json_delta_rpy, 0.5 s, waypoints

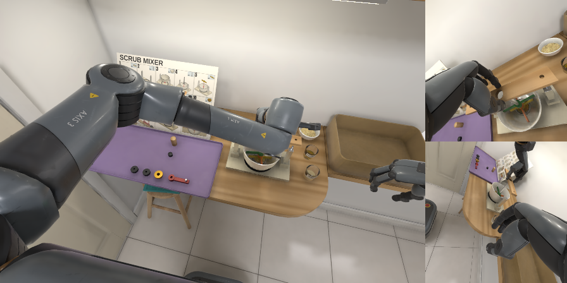R 445 -400 184, 0 -1 -100, 47 88 -1, 35, tips 17 21 123, 26 72 125, 6 73 124, -13 41 67. L 591 -72 179, 1 2 -100, -98 -19 -1, 16, tips 17 -24 124, 25 -68 125, 6 -45 64, -13 -42 57. Base. Head 11 53. Camera 123 15 712, 59 12 -80, 20 -98 0

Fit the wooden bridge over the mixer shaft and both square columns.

{"right": {"position": {"x": -0.1, "y": 0.0, "z": 0.0}, "grip": 0.37, "thumb": {"thumb_x": -0.4, "thumb_y": -0.2, "thumb_z": 0.1}, "index": {"index_x": -0.1, "index_y": 0.2, "index_z": 0.0}, "middle": {"middle_x": 0.0, "middle_y": 0.2, "middle_z": 0.1}, "ring": {"ring_x": 0.0, "ring_y": 0.0, "ring_z": 0.3}}, "left": {"position": {"x": -0.8, "y": 0.4, "z": -12.7}, "rotation": {"roll": 0.3, "pitch": 0.5, "yaw": -1.1}, "grip": 0.01, "thumb": {"thumb_x": 2.7, "thumb_y": -16.7, "thumb_z": -4.2}, "index": {"index_x": -2.0, "index_y": 15.7, "index_z": -4.8}, "middle": {"middle_x": 0.0, "middle_y": 0.0, "middle_z": -0.1}, "ring": {"ring_x": 0.1, "ring_y": 0.0, "ring_z": -0.1}}, "head": {"pan": -0.2, "tilt": 0.0}}
